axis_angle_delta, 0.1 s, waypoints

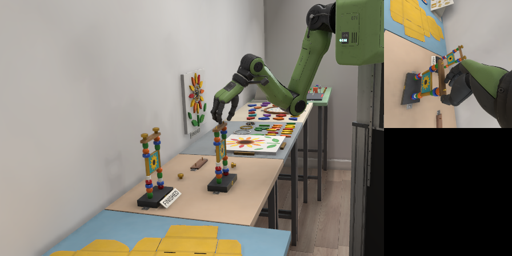R 491 -252 245, 3 -31 -95, 100 8 0, 32, tips 15 23 124, 24 70 125, 7 70 125, -10 40 66. Base. Camera 1314 970 554, -48 -85 -22, -86 50 -6

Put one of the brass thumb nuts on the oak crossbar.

position: 0.0 0.0 0.0; rotation: 0.37 -0.31 -0.88 0.7; gripper: 2.1; thumb: 0.0 0.5 0.0; index: 0.0 -0.5 0.0; middle: 0.0 -0.5 0.0; ring: 0.0 0.0 0.0
base: 0.0 0.0 0.0
